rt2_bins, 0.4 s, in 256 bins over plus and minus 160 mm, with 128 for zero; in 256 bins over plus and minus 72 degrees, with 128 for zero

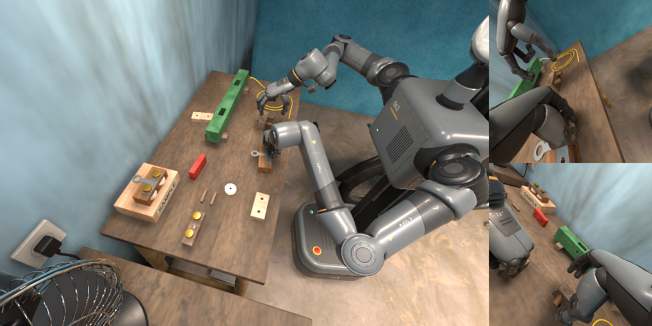R 503 -165 112, 0 0 -100, 100 2 0, 68, tips 17 4 124, 27 89 125, 6 89 125, -13 40 67. L 490 -24 28, 0 1 -100, -14 99 1, 1, tips 17 -33 123, 24 -57 124, 6 -44 75, -13 -41 66. Base. Camera 608 555 674, -1 -62 -78, -100 -6 6

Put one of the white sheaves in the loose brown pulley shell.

0 128 128 128 128 128 128 74 128 128 128 128 128 128 128 128 128 128 128 128 125 128 130 128 128 128 225 128 134 128 129 123 128 128 128 128 128 128 128 128 128 128
